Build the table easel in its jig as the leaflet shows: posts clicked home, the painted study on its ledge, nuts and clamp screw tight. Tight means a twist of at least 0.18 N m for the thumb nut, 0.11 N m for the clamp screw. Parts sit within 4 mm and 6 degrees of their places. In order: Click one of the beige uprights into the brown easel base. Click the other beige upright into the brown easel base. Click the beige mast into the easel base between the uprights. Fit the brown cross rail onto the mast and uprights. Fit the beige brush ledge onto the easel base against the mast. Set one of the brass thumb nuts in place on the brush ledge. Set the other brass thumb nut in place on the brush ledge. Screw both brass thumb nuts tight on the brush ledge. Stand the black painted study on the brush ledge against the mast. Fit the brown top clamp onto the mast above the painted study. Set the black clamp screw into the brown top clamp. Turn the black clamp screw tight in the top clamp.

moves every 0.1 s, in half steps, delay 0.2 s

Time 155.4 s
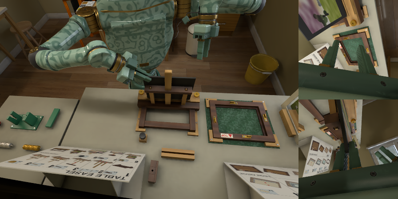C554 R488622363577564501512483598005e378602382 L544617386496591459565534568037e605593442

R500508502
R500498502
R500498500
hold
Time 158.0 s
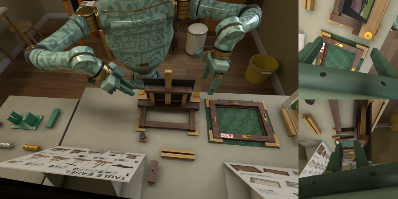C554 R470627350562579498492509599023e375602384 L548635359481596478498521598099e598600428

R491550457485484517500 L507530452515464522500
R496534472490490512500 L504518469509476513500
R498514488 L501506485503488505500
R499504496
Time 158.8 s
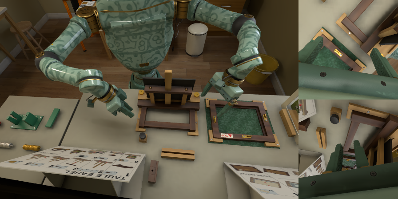C554 R467643336547588495472520594023e383606380 L550644343466593484459501591099e592605419

B505508487
B509515477
L502502500 B512521468
B516526460
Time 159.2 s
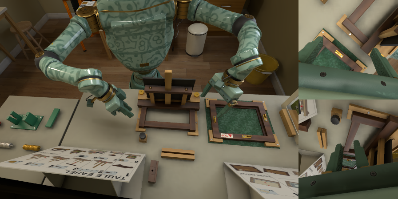C554 R465642336547588494474520594023e383606381 L549644340466593485461501592099e593605414

B519529453
B521533448
B523536443
B525538440
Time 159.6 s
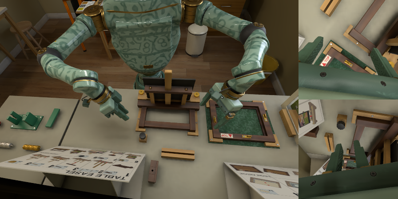C554 R461642332546588489484520597023e383606386 L545644329465593488471501596099e596605399

B525538440
B524537440
B523536442
B522534446
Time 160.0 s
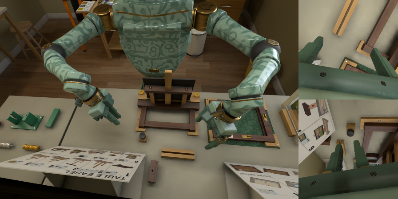C554 R451643327543588481502520598023e386606396 L533644308463593496490501599099e596605363

B520531451
B517527458
B514522466
B510516474
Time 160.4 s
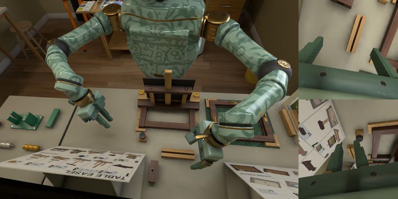C554 R444643325540588475516520597023e388606401 L522644294463593501503501600099e593605344

B506511483
hold
hold
hold
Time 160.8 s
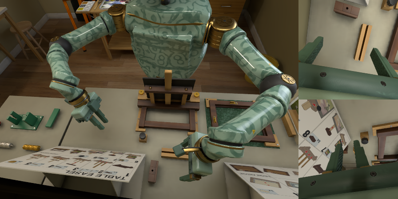C554 R439643324538588472524520595023e390606404 L515644287463593504511501599099e589605332

hold
hold
hold
hold
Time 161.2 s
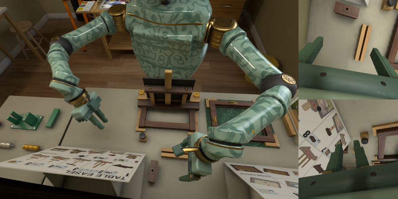C554 R439643324538588472524520595023e390606404 L514644287463593504512501599099e589605331

hold
L487506498
L473514497
L450526494
L433536491
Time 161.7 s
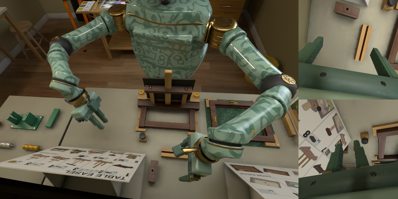C554 R439643324538588472524520595023e390606404 L514645287463593504511501599099e589605331

L422542489
L426540488500502500500
L441532491
L458520496
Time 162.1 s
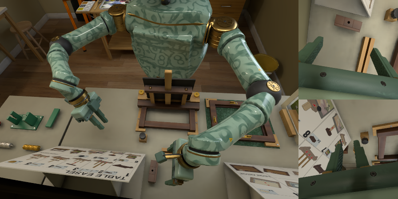C554 R439643324538588472524520595023e390606404 L499653285463593504512500599099e573610328

L479508498
L492502500
hold
hold
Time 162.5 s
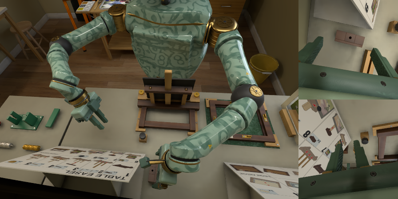C554 R439643324538588472524520595023e390606404 L492657284464593505513500599099e567611328

L499510504500500502500
L497522507500502502500
L494538509500504502500
L488548511500506502500
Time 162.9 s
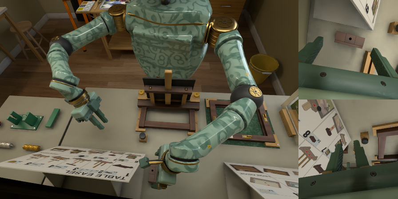C554 R439643324538588472524520595023e390606404 L492658284463593505512500599099e567612328

L484554511
L481552508
L482548504
L482542504
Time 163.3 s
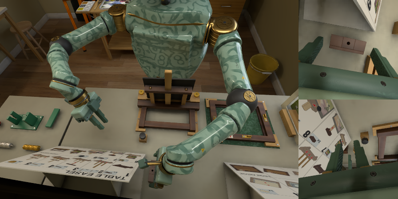C554 R439643324538588472524520595023e390606404 L488670286462592506516500599099e565618329

L486530503
L491520504
L496508501
hold
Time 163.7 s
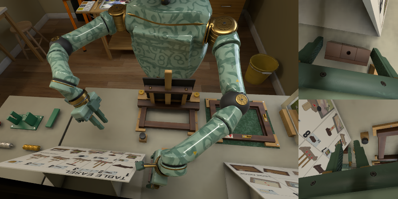C554 R439643324538588472524520595023e390606404 L486677286462592506516500599099e562621330

hold
hold
L500498502500500500460
L500500502500500500460
L502500502500500500460
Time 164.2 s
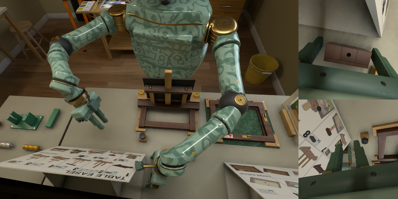C554 R439643324538588472524520595023e390606404 L485677286462592506515500599099e561622330

L502500500500500500490
L500500500498500500490
L500500500498500500490
hold
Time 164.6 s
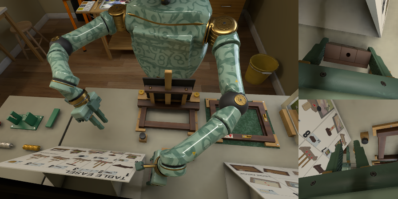C554 R439643324538588472524520595023e390606404 L485677286462592506516500599079e561622330

hold
L500500502
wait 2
L500490502
L500476502
L502448502495496503500
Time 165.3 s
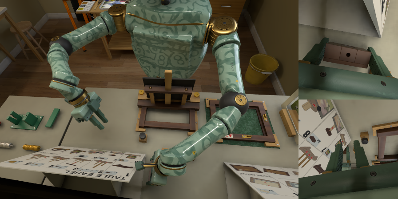C554 R439643324538588472524520595023e390606404 L485677287462592506515500599079e561622330

L502424502491492504500e535460491
L505402505485488507500
L505392507480486510500
L506386509476482511500
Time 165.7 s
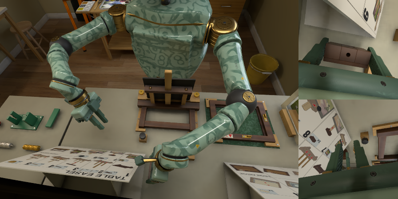C554 R439643324538588472524520595023e390606404 L486666287460592499512506599079e566618329

L506384511474480513500
L507384513472480514500
L507386515473480516500
L505388515475480515500
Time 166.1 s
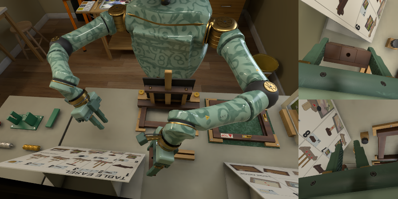C554 R439643324538588472524520595023e390606404 L487642288454586477497524597079e577608328

L505388517475480515500
L505390517476482515500
L507400515478484515500
L506424511484490511500
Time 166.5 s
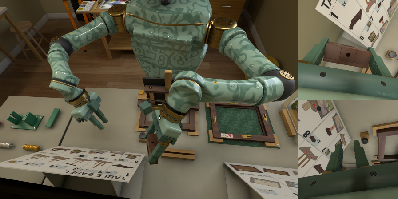C554 R439643324538588472524520595023e390606404 L488619292450574455480541589079e583599330

L504450507489494508500
L501476504
L500492502
hold
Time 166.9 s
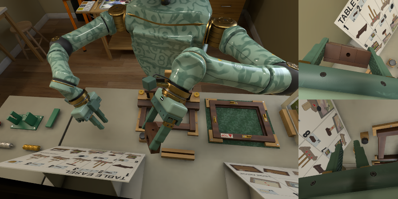C554 R439643324538588472524520595023e390606404 L489605294448565444470548583079e585593331

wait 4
L500500502
hold
hold
hold
B499498503
B495493513
